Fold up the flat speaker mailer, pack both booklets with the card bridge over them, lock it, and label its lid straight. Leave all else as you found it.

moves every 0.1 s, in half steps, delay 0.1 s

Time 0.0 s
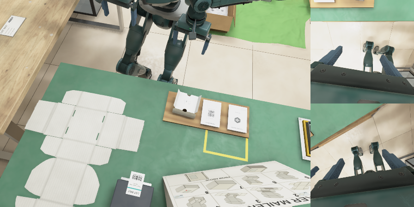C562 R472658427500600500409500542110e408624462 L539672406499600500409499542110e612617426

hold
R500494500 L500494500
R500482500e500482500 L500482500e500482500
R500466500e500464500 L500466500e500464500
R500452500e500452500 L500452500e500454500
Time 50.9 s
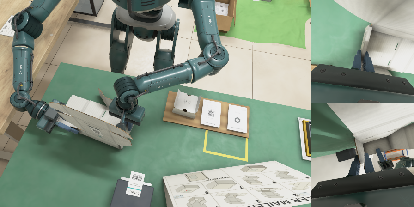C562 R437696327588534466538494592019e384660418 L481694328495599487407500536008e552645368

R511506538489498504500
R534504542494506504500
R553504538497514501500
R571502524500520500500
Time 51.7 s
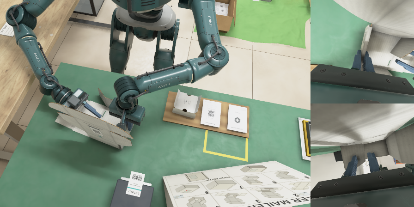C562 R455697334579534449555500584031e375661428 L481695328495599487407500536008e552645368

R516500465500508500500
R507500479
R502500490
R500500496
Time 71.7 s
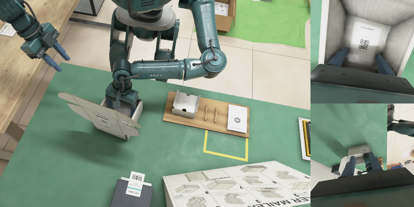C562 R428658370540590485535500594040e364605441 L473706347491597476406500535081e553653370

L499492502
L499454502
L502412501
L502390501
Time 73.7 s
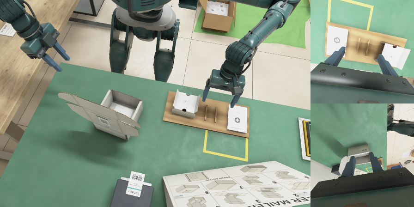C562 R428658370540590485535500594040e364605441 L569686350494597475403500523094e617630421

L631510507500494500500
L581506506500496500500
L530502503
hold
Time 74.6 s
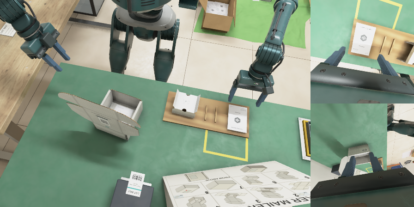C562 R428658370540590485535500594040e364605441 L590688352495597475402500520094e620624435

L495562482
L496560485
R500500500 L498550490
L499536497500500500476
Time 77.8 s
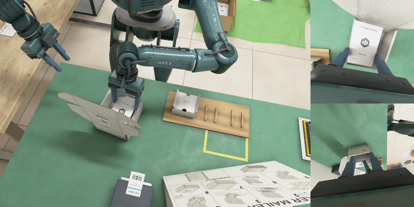C562 R428658370540590485535500594040e364606441 L474683347491597476407500536073e552643368

hold
hold
hold
hold
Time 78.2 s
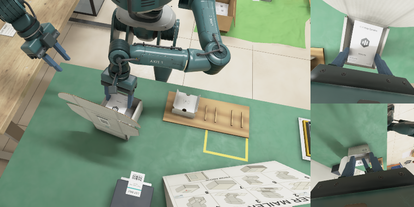C562 R428658370540590485535500594040e364606441 L473683348491597476407500536073e552643368

L501534498e501508503
L500568500
L502586501
L502580501
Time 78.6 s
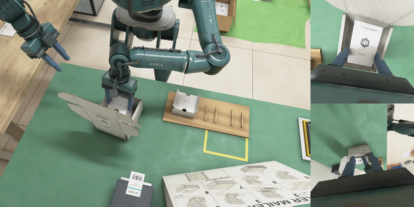C562 R428658370540590485535500594040e364605441 L473690347491597476407500536073e552646368

L500556500
L499536502
L499524502
L500522500500500500514
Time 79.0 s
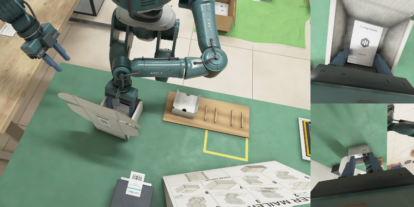C562 R428658370540590485535500594040e364605441 L473703347491597476407500536073e553653370

L500514500500500500508
hold
hold
L500492500
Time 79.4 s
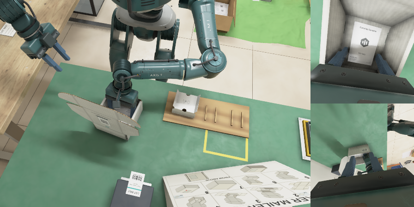C562 R428658370540590485535500594040e364605441 L473705347491597476407500536081e553654370

L502456501
L502414501e501456487
L501392503e498444486
L509396500500500500524
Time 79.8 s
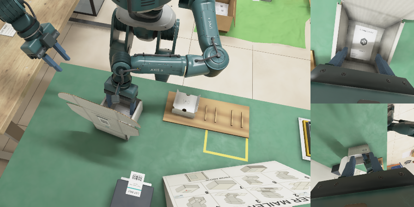C562 R428658370540590485535500594040e364605441 L473694348490597476407500536081e553649369

L549426489
L592458481501506498500
L598486488502530496500
L580498499503554495500
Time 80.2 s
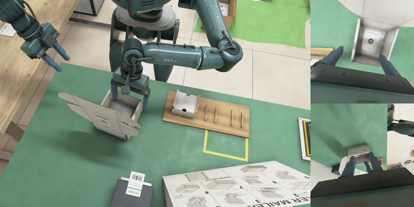C562 R428658370540590485535500594040e364605441 L486680346490597476408500540105e562642369

L573504509503564493500
L585504512504566491500
L591506513504568491500
L591506513503568493500
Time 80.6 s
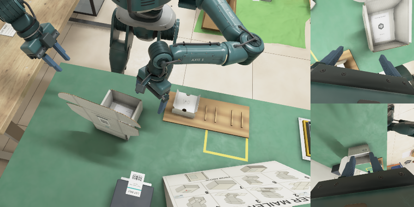C562 R428658370540590485535500594040e364605441 L503680348486598484436503577105e580641376

L590506515503566493500
L592506516503566493500
L590506515505566494500
L591504513506568492500
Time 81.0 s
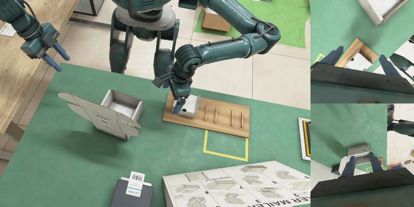C562 R428658370540590485535500594040e364605441 L522682351485599494480503598105e595639387

L591504513504568491500
L586506513503564493500
L555504510502540496500
L519500502501516498500
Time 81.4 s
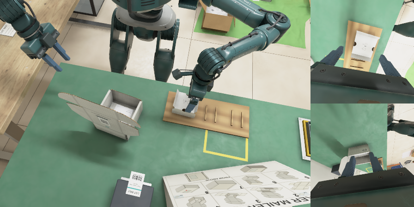C562 R428658370540590485535500594040e364605441 L540683354489599503525500597105e605637397

hold
hold
L491522505500498500500e497498497
L483542508
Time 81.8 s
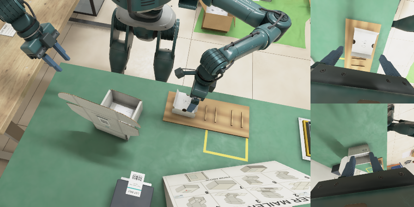C562 R428658370540590485535500594040e364605441 L541684354490599503528500596105e606637398

L478550510
L481548509500498500500
L489544506
L496538505
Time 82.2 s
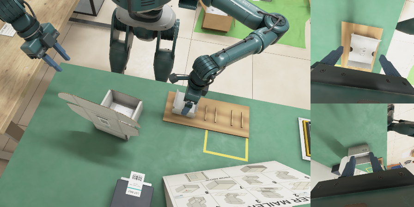C562 R428658370540590485535500594040e364605441 L537693356490599503527499596105e604639397

L499534502
L500532500500500500471
L500522500
L500508500
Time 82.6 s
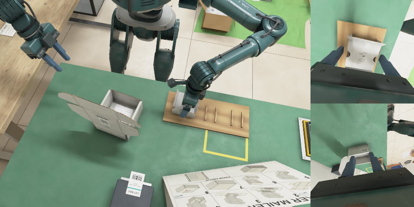C562 R428658370540590485535500594040e364605441 L537700356490599504527499596099e604641397

hold
hold
hold
L500492500500496500500
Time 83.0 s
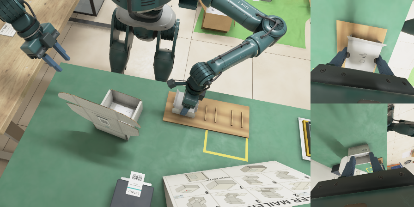C562 R428658370540590485535500594040e364605441 L537701356490599503527499596078e604641397

L501456498498472499497
L497420497498446499500
L485412489500434500500
L471424478500432500500
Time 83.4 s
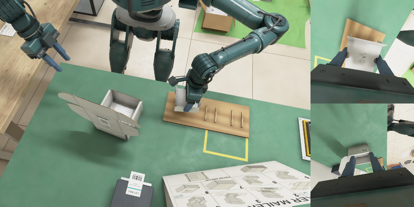C562 R428658370540590485535500594040e364605441 L536690356490599500501500600078e605639397

L452452465500432500500
L437474456500432500500e445498442
L426490446500432500500e429500434
L419494441500432500500e418500434
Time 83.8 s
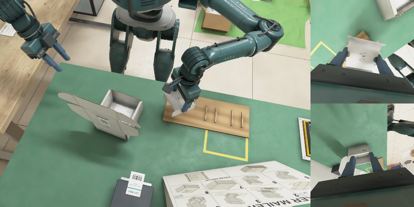C562 R428658370540590485535500594040e364605441 L526680348491599495454500589078e597638388

L416498444500432500500
L412498451500434500500
L402498468500446500500
L396498487497460501500
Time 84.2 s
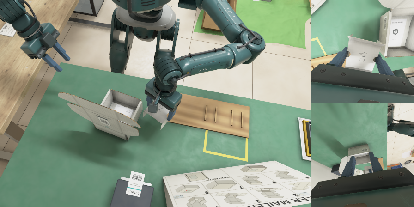C562 R428658370540590485535500594040e364605441 L507680337494600492418500557078e579638375

L389498511497474501500
L385500526499482502500
L381500533500484500500e401494481
L390500533500486500500
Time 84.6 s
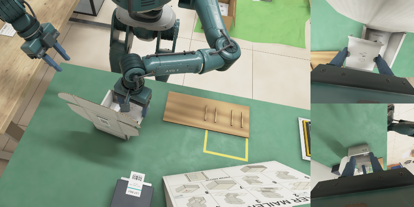C562 R428658370540590485535500594040e364605441 L484679339496600491409500540078e559639368

L431500521
L476500509499498502500
L500500500
hold
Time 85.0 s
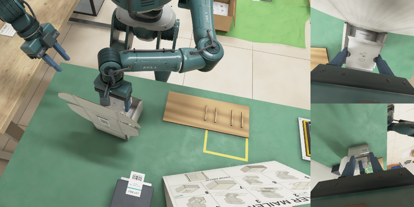C562 R428658370540590485535500594040e364605441 L471679343496599491407500536078e545638366

L500506500
L500534500
L500566500
L500582500
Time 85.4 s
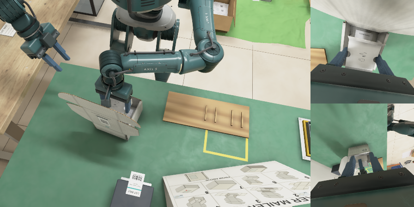C562 R428658370540590485535500594040e364605441 L471684343496599491407500536078e545639367

L502580501
L502560501
L500536500
L498522499
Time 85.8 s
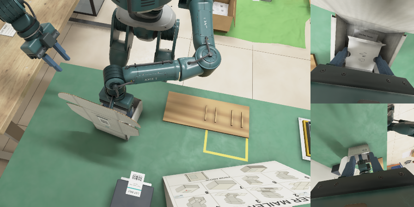C562 R428658370540590485535500594040e364606441 L472699343496599491407500536078e546648368

L500522500500500500508
L500514500
hold
hold
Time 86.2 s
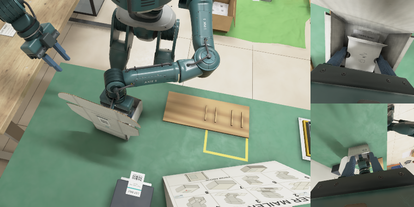C562 R428658370540590485535500594040e364605441 L471702343496599491407500536086e546650369

L500494500
L502462501
L501426503e502460492
L501408503e498450490
L501414503e499456493
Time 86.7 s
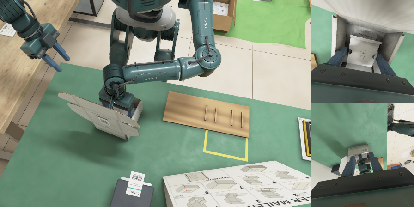C562 R428658370540590485535500594040e364605441 L472694343496599491407500536086e546646368

L502446501
L502480501
hold
L500500500
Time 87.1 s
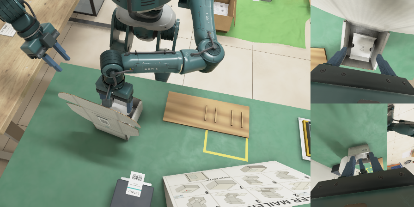C562 R428658370540590485535500594040e364605441 L472682343496599491407500536086e546640367

L505496498501500503460
L537476486507496523460
R502494496 L572454472515492544460
R510460474 L590444458521490556460
R515422448 L584448451521490556500
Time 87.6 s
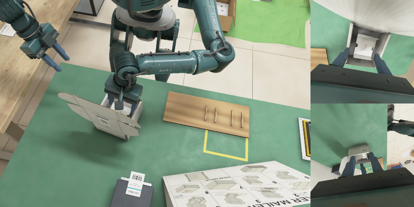C562 R428658370540590485535500594040e364605441 L479677341480598495407483533066e559641369

R517404435 L581450443521490556500
R522404433500502500500 L583452439522490558500
R530416426e565458440 L582452436522490558500
R537432416 L573452432521490556500
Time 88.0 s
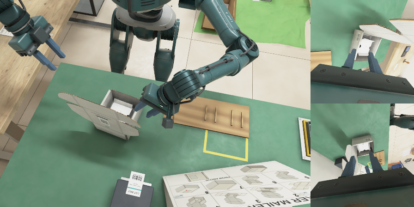C562 R433638356540590485535500594040e377596428 L499665328437578507424437519035e581647378

R545450406 L539460421517492545500
R552468405500502500500 L497470411512494532500
R560496413 L459478413506496520500
R567518425 L438484423505496513500
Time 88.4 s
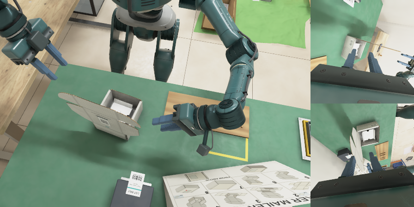C562 R441628339540591486536499593040e391594415 L506657313418556511445417509035e576647376

R565550444 L418490458504498506500
R557580462497502501472 L398494497e445488486
R537572482 L418500515
R518536499498500499464 L460498510
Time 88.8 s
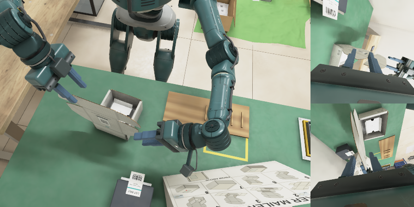C562 R455638327540591485536499593036e405599404 L491655304414549511451413505035e558643369

L492500503
R501498503500500500500
hold
R500500500
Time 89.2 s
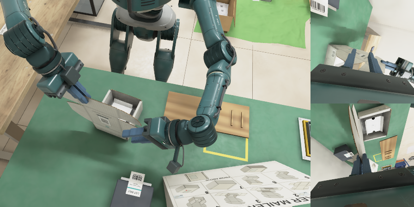C562 R457642327540591485536500593002e405601404 L486655305414550511450413506035e557643369

hold
hold
L502500529497502501500
L504500559496506500500
L508500559488506501500
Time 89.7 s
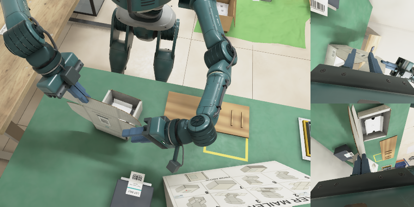C562 R457642327540590485536500593001e405601404 L486655309414550511450413507035e564647371

L509496544481504502500
L502498543479504503500
L494498552479506503500
L481498562479506503500
